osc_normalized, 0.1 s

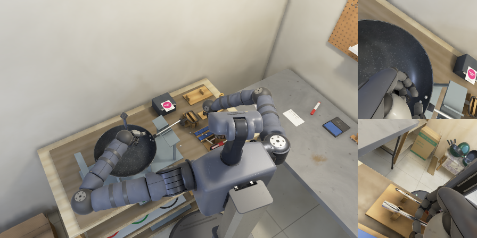R 444 -209 44, 2 -11 -99, -98 -21 0, 0, tips 18 35 106, 19 55 108, 7 45 63, -10 43 56, -22 42 51. L 454 248 257, 23 -81 -54, -53 -57 63, 4, tips 18 -33 106, 18 -61 107, 7 -43 74, -10 -40 66, -21 -39 60. Base. Camera -417 386 1478, 58 -22 -78, -33 -94 2

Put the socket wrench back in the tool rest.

[-0.005, 0.001, 0.001, 0.000, 0.000, 0.000, 0.85, -0.001, -0.018, 0.006, -0.001, 0.030, 0.000, 0.000, -0.006, 0.032, 0.001, -0.014, 0.021, 0.004, -0.012, 0.012, 0.000, 0.000, 0.000, 0.000, 0.000, 0.000, 0.92, 0.000, 0.000, 0.000, 0.000, 0.000, 0.000, 0.000, 0.000, 0.000, 0.000, 0.000, 0.000, 0.000, 0.000, 0.000, 0.000, 0.000, 0.000]
